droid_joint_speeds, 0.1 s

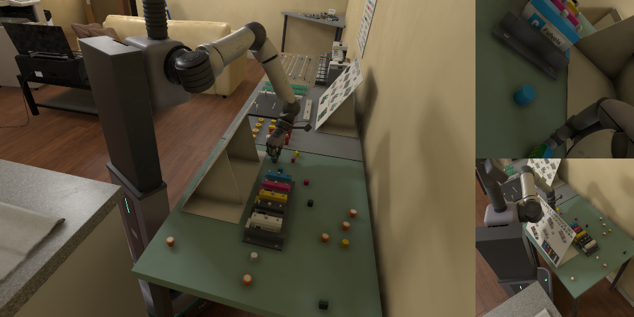R joints 108 -9 -27 99 24 -54 142, 334 -284 840, 0 0 -100, -100 -10 0, 6, tips 13 25 104, 13 51 105, 5 37 55, -8 34 50. Torso joints 828. Base. Camera -425 -857 1465, 58 60 -56, 73 -69 2

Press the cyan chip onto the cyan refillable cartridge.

[0.00, 0.00, 0.00, 0.00, 0.00, 0.00, 0.00, 1.00, 0.000, 0.000, 0.000, 0.000, 0.000, 0.000, 0.000, 0.000, 0.000, 0.000, 0.000, 0.000, 0.000, 0.000, 0.000, 0.00]
